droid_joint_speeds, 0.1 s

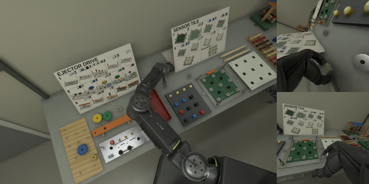R joints 99 60 -97 110 89 -43 51, 537 -139 162, -10 49 -87, 98 20 0, 31, tips 13 10 105, 12 70 105, 5 37 62, -8 34 55, -18 33 50. L joints 94 65 -112 80 103 -30 -46, 610 404 22, 27 26 -93, -68 73 0, 39, tips 13 -13 104, 20 -65 105, 6 -65 105, -8 -34 55, -18 -33 50. Torso joints 643. Base. Camera 16 405 940, 39 13 -91, 31 -95 0

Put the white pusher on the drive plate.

[0.00, 0.00, 0.00, 0.00, 0.00, 0.00, 0.00, 0.60, 0.000, 0.000, 0.000, 0.000, 0.000, 0.000, 0.000, 0.000, 0.000, 0.000, 0.000, 0.000, 0.000, 0.000, 0.000, -0.02, 0.02, 0.00, 0.01, 0.01, 0.02, -0.02, 0.52, 0.000, 0.000, 0.000, 0.000, 0.000, 0.000, 0.000, 0.000, 0.000, 0.000, 0.000, 0.000, 0.000, 0.000, 0.000, 0.000, 0.000, 0.000, 0.00]
